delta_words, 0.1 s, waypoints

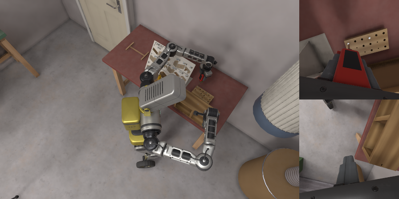R 350 1299 431, 0 100 0, 15 0 99, 0. L 410 1377 861, -1 100 -1, 35 0 -94, 42. Base. Camera 1580, -2 90 43, 100 2 0

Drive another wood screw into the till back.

R down 1 ccw 1 tipright 1 L left 4 down 4 near 2 tipaway 0 close 10 B500500500
